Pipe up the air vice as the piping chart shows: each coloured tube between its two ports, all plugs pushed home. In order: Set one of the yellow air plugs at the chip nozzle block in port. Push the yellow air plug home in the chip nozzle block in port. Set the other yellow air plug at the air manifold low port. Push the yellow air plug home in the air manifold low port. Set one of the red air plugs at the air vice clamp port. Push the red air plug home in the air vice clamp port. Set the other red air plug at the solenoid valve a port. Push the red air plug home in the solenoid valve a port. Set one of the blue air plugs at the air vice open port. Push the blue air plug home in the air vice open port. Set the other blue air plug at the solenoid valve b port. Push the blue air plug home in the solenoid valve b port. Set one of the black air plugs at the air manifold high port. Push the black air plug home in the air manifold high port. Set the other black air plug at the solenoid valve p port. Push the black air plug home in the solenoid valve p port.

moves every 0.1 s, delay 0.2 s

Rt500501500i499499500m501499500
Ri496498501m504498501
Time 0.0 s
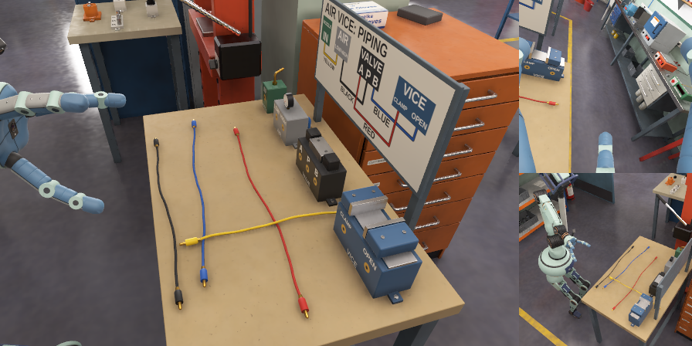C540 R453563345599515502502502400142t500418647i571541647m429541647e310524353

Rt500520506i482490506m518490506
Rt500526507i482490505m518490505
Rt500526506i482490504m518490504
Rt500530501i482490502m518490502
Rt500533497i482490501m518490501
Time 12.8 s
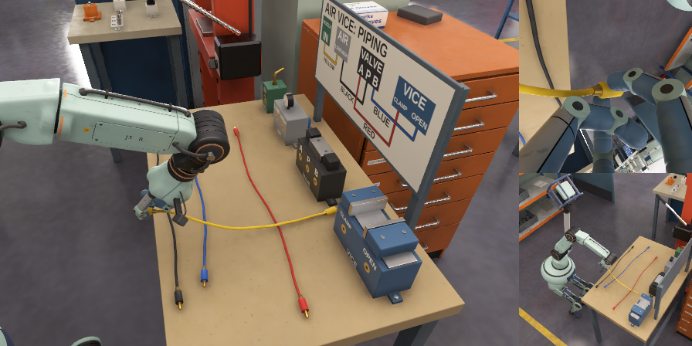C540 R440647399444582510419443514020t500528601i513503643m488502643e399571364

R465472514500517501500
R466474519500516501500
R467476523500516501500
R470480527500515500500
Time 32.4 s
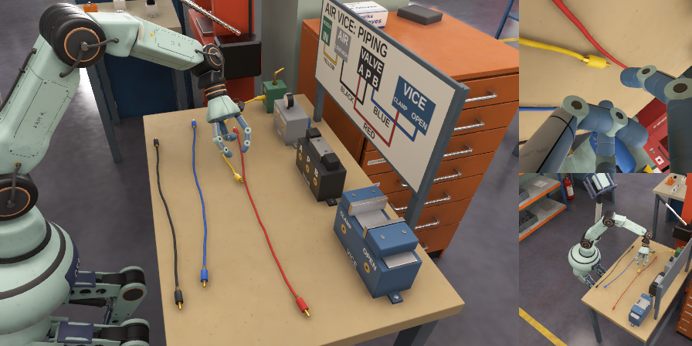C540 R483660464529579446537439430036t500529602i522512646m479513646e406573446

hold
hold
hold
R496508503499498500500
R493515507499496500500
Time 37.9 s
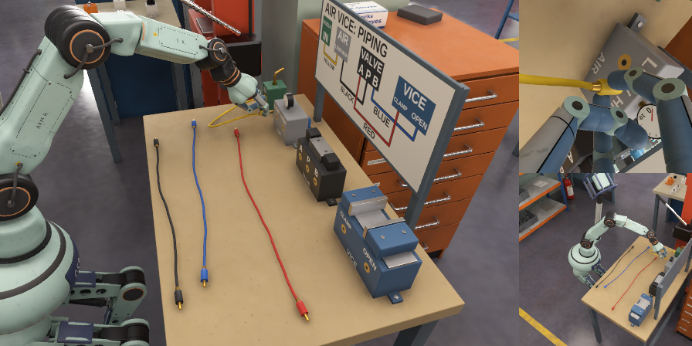C540 R503656513558580517577440523019t500528600i514503643m489501642e407575447

R500505502500500501500
R500511505499501502500
R502515507499502503500
R503515508499501504500
R505511507499501504500
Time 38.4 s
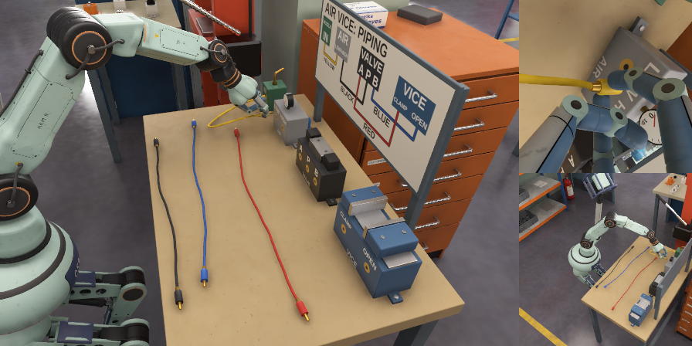C540 R503658514557581516578441522019t500528600i514503643m489501642e408576449

R506506505
R503503502
R501501501500500500500
R500500500
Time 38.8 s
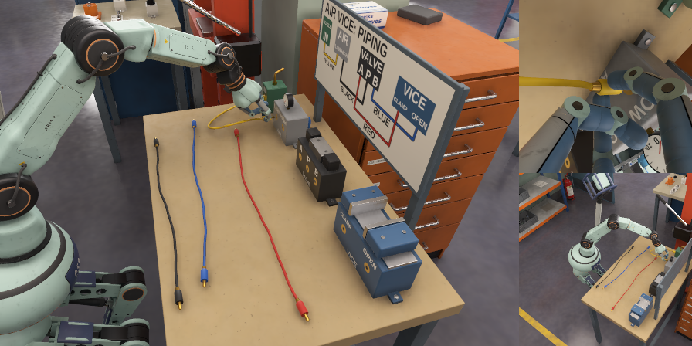C540 R505663517553584514581445522019t500528600i514503643m489501642e412581452

hold
hold
R501500500
R503500501
R504500501
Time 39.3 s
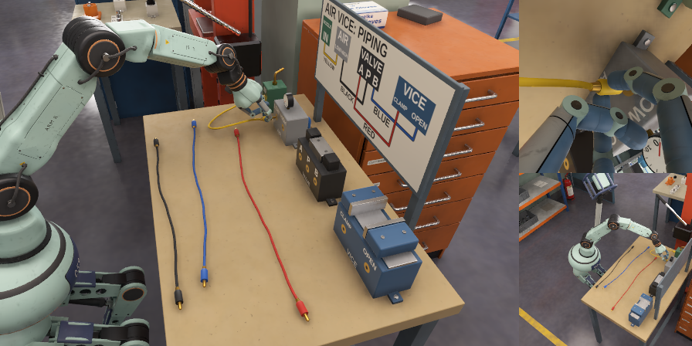C540 R505663517553584514581445522019t500528600i514503643m489501642e412581452

R505499501
R506499502
R508499502
R509499503
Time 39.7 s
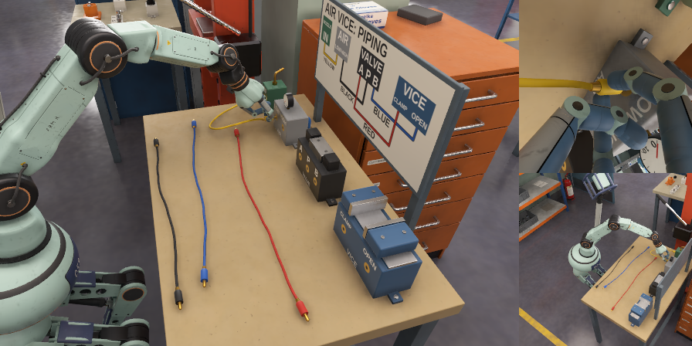C540 R507663517553584514581445522019t500527600i514503643m489501642e413582453

R508500503
R505500502500500500500
hold
R500501500
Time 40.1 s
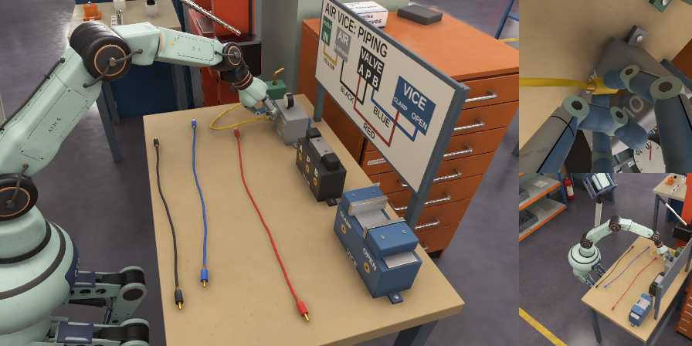C540 R509663518553584514581446522019t500528600i514498642m489500641e415585454

R498501499
hold
hold
hold
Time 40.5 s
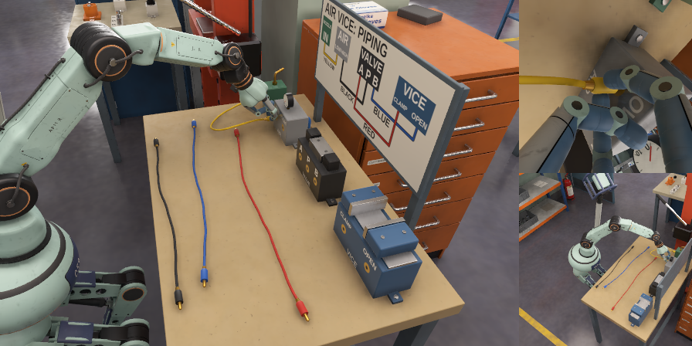C540 R509663518553584514581445522019t500527600i514499643m490501642e415584454

Rt500500499i507504499m493504499
hold
Rt500500501i507504499m493504499
Ri508507500m492505500
Ri505508503m492507504
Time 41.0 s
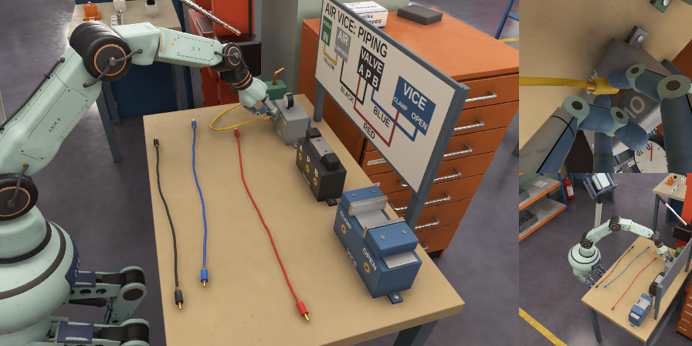C540 R509663518553584514581445522023t500528599i517502642m487504641e415584454

Rt500501501i502507504m495506504
Rt500501502i498504504m499503504
Ri498502503m500502503
Ri498501501m501501502
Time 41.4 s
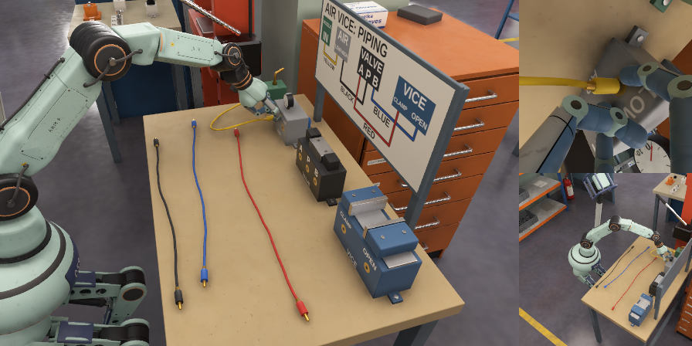C540 R509663518553584514581445522037t500528601i524510645m478511644e415584454

hold
hold
R494501499
R488503498
R486503498
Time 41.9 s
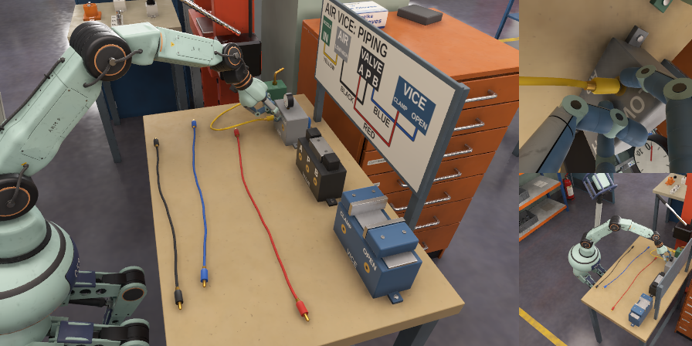C540 R509663518553584514581445522036t500529603i522512646m478512646e415584454

R487503498
R493502499
hold
hold
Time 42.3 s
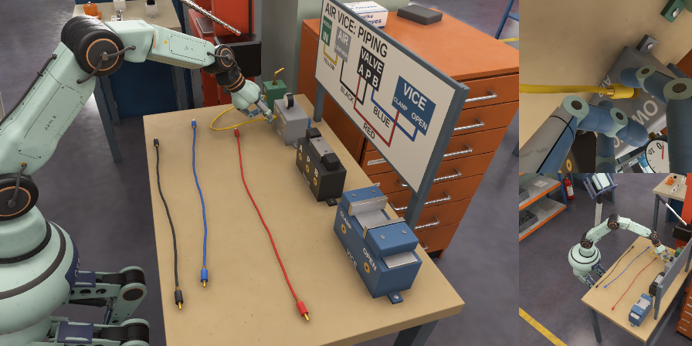C540 R503664517553584514581445522036t500529603i522512646m479512646e412581452

hold
Ri492496501m508496501
Ri487493495m513492495
Ri486492494m514492494
Ri485492492m515491492
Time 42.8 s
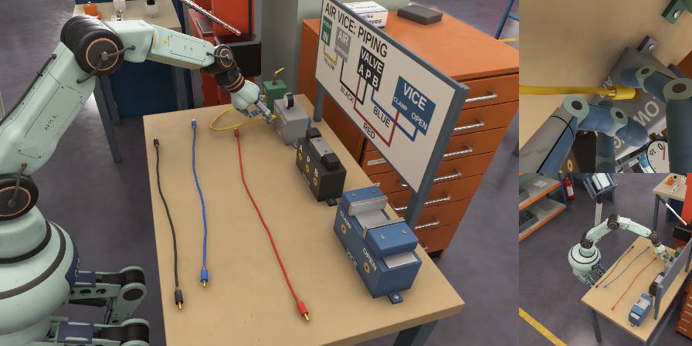C540 R503665517553584514581445522035t500529603i521511647m480512647e412581452

Ri488494494m514493492
R499500500i487495494m515493491
Ri487496493m515495490
Rt500499499
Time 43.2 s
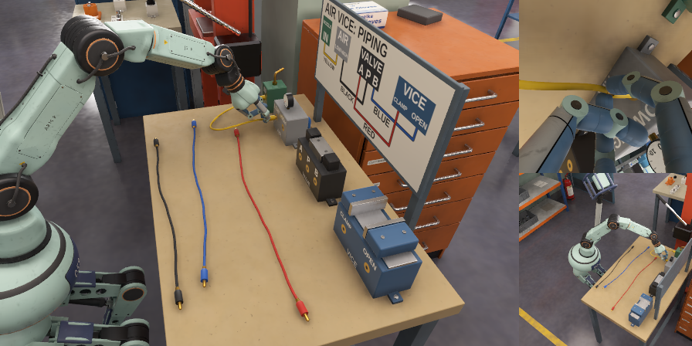C540 R504665517553584514581445522017t500529603i510503642m490504643e412581452

Rt500499498
Rt500499498i487497493
Rm514496491
hold
R500500500
R503498501
R507497503
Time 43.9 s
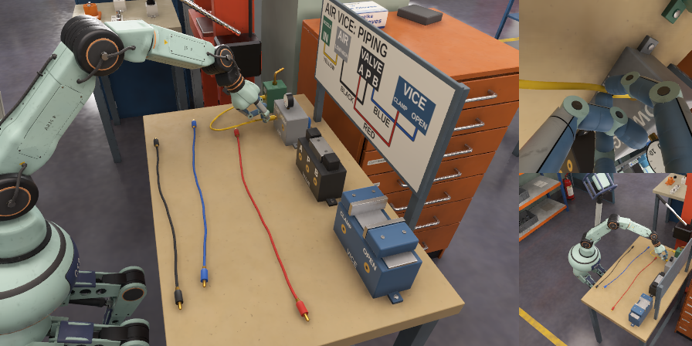C540 R503665517553584514581445522016t500528601i509503643m491503643e412581452

R510498504
R512499504t500501502
R514498504t500500499i489504496m514503494
R515499504i490507498m513506496
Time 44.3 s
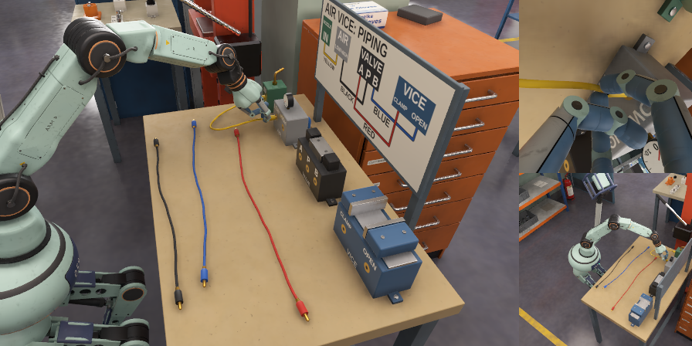C540 R505664518552584514581446522015t500528601i509498641m490499641e413582453

R514500504i491510499m512509497
R512500503i488508497m515507495
hold
R508500503
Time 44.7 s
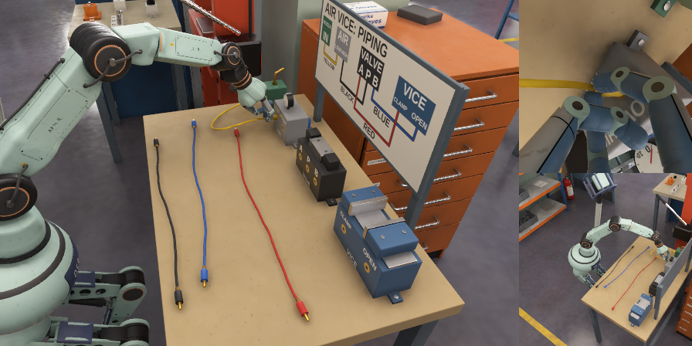C540 R508663519552584514582446522020t500528600i509491638m490491638e415585455

R500501500
R493502498
R490502497
R490502497t500501502
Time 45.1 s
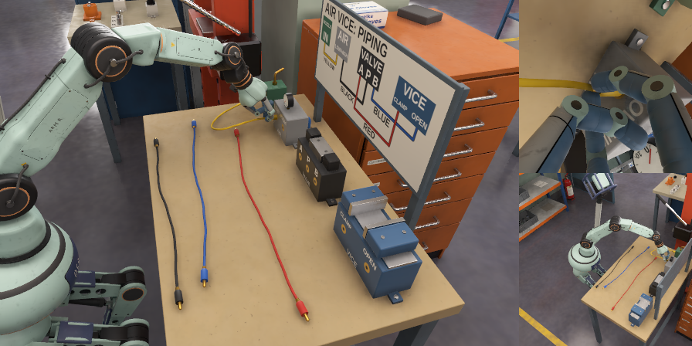C540 R508663519552584514581446522020t500528600i509491638m490491637e415585454

R492502498t500501500i487500493m515499491
Rt500500499i486495491m515494489
hold
hold
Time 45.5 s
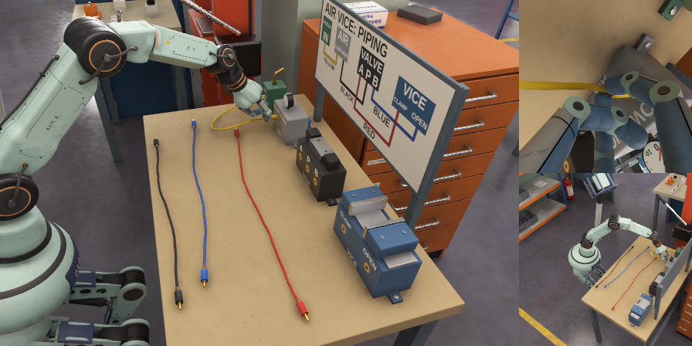C540 R505664518553584514581445522016t500528601i509503642m491503642e412582453

Rt500500501i504503499m496503500
Ri507504499m493504499
Rt500500502i507504499m493505499
Rt500500502i507504499m493504499
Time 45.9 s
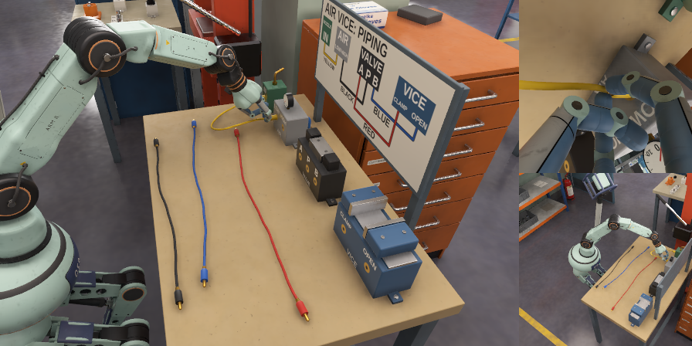C540 R505664518553584514581445522017t500528600i510504642m490504641e412582453

Ri509507503m489507504
Ri507505504m493505505
Rt500500498i503503504m497503504
Ri501501503m500502503
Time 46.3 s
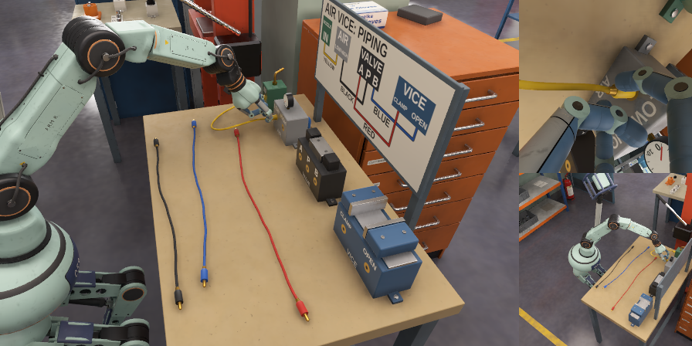C540 R504664518553584514581445522029t500528602i518508641m482508641e412581453

Ri499501502m501501502
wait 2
Rt500500501
R500498499
R499491492500501500500t500500502
R498483482500503500500
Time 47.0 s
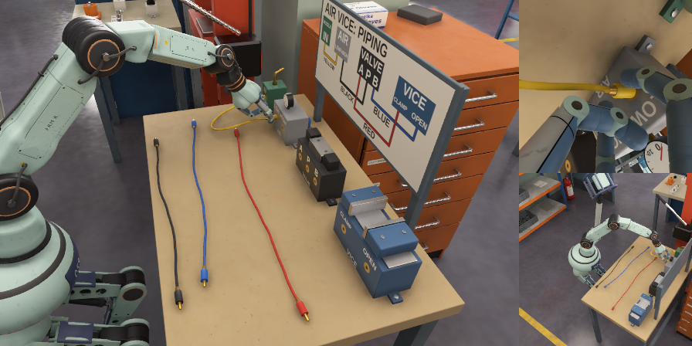C540 R504664518553584514581445522036t500528600i521513646m478513647e412581453

R498480466500506500500
R500483453500510500500
R503485444500514499500
R504488439500516499500
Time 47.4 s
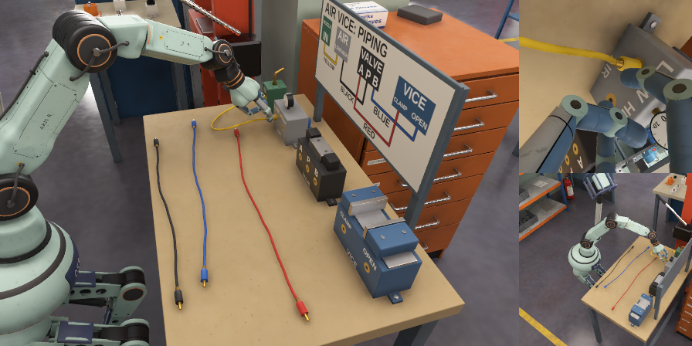C540 R504659512553584513582445519036t500528602i521513646m478513647e409576448

R504491438499517499500
R505493438499517499500
R506494439499518499500
R507495438499518499500
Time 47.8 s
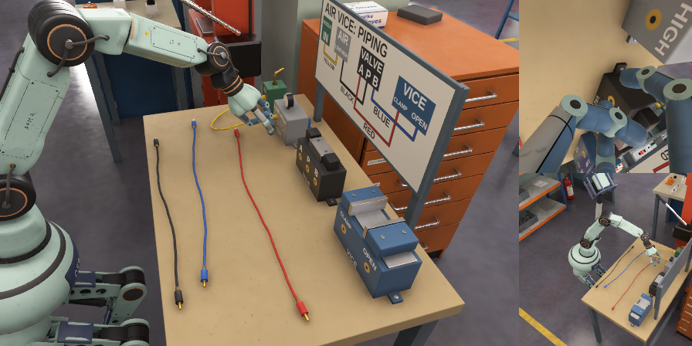C540 R505653486556583502583444501036t500528602i521513646m478513647e404568437

R507497438499519499500
R507498439499519499500
R508499438499520499500
R508500438498520499500
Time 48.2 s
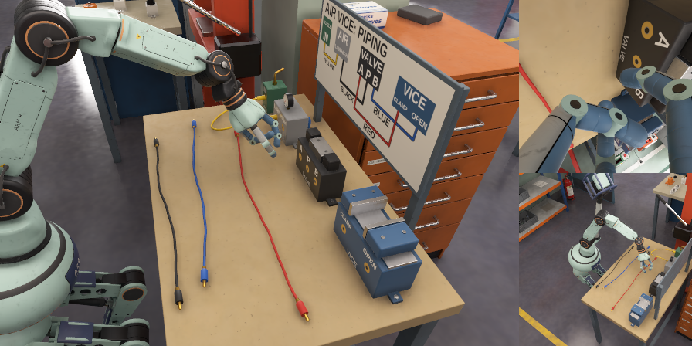C540 R508651455555582485579443476036t500528602i521513646m478513647e402565430

R509501438498519499500
R509502438499519499500
R509504438499519499500
R509505438498519499500
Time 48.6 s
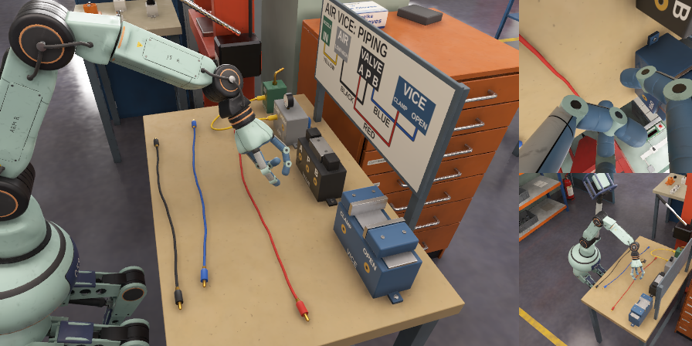C540 R511651427549581468568441456036t500528602i521513646m478513647e404565426

R510506439498518499500
R510507438498518499500
R510510439498517499500
R510513440498515499500
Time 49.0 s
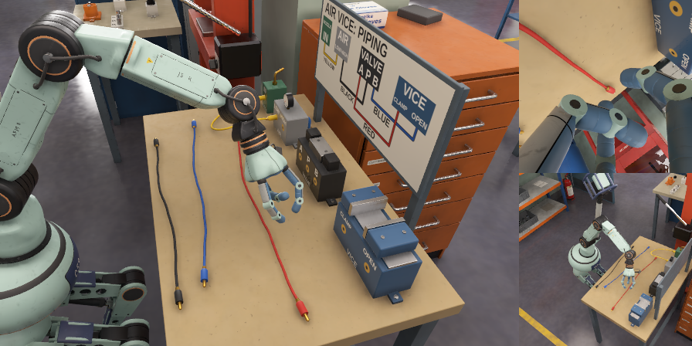C540 R515652402540580456554440441036t500528602i521513646m478513647e411569421

R510516445499513500500
R508518453499512500500
R506519468499509499500
R504518482499505499500
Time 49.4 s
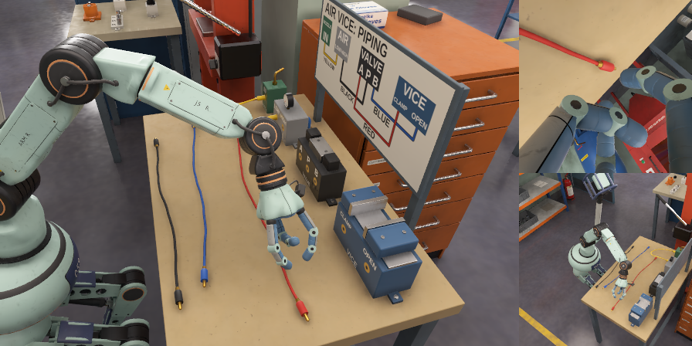C540 R519658372527579446536439429036t500528602i521513646m478513647e421577413

R502511492499503499500
R501503498499501500500
hold
hold
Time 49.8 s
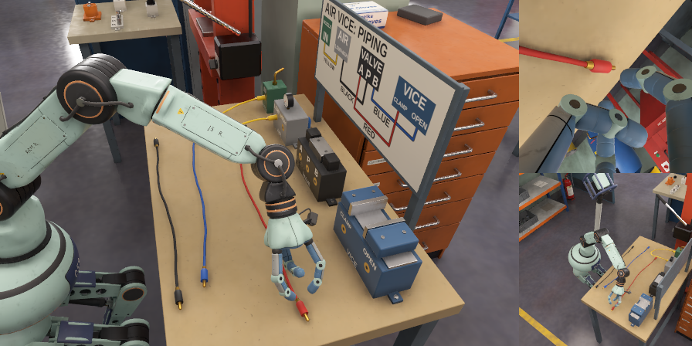C540 R521665362523579443528438426036t500528602i521513646m478513647e427583409

R501508498
R502515496
R502519496
R502518498
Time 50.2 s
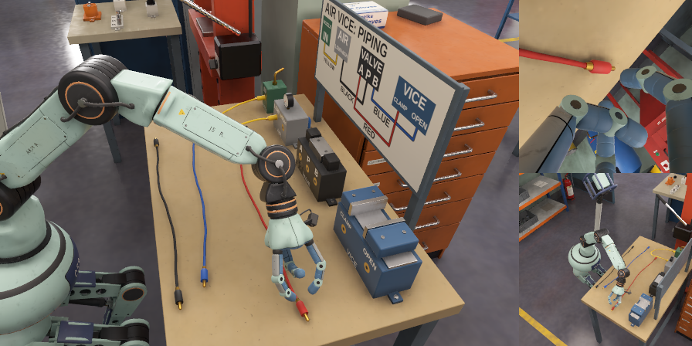C540 R521666362522578442529438427036t500528602i521513646m478513647e428584409

R501515499500499500500
R500511500
R500506500
hold
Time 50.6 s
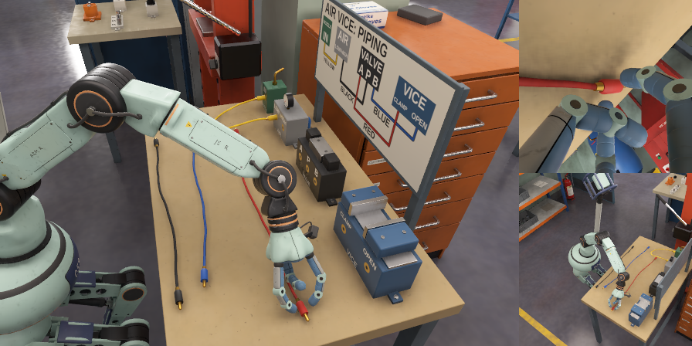C540 R522674361522579442529438427036t500528602i521513646m478513647e430587409

hold
hold
Ri493495501m508495500
Ri487492495m514492494
Ri486492494m514492494
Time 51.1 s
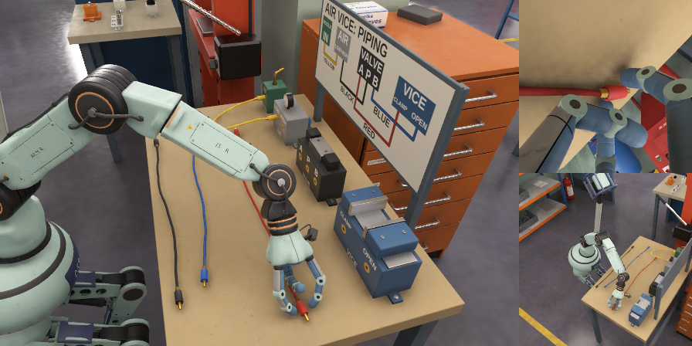C540 R522676361523578442529438427036t500528602i521513646m478513647e431588409

Ri485491491m514492492
Ri485492491m515493492
Ri484493490m515494491
Ri485495491
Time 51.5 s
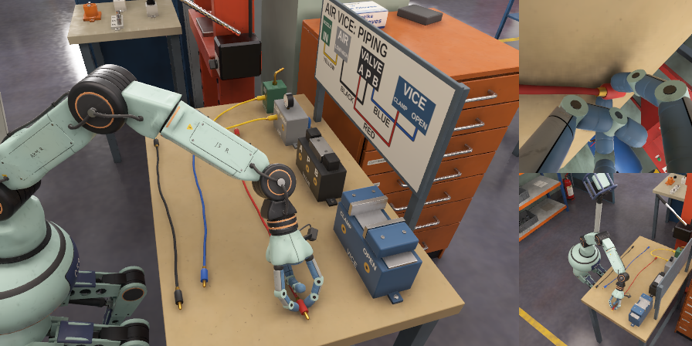C540 R522675361523578442529438427022t500528602i514506644m487506644e431588409

Ri485497492m515497492
Rt500500499
hold
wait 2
R502493493
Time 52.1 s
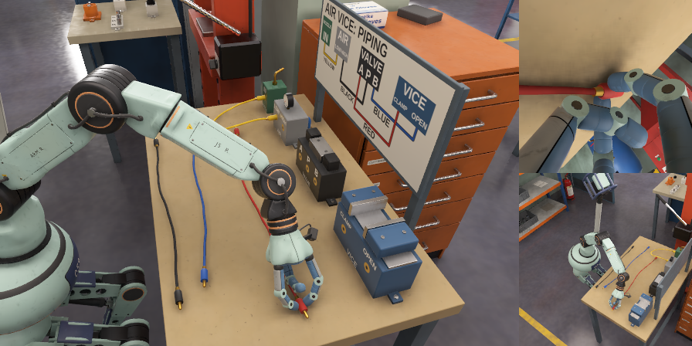C540 R522675360523578442529438427021t500528601i513504643m487503643e431588409

R505484485
R507475477500496500500
R509469473500490500500
R510464474501483500500
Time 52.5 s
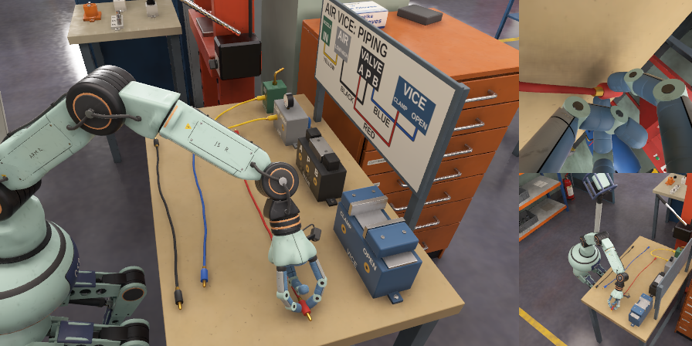C540 R523671356523579443530438427020t500528601i513504643m487503643e430588407

R509463481501477500500
R507468500500475499500
R505475519500474500500
R503486530501474500500
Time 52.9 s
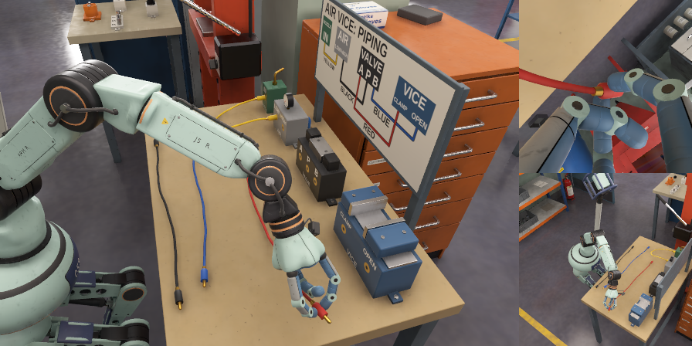C540 R528655347538579452549439438020t500528601i513504643m487503643e425582402

R502494534501474500500
R502499534501475501500
R502502535501474501500
R503504535501474500500
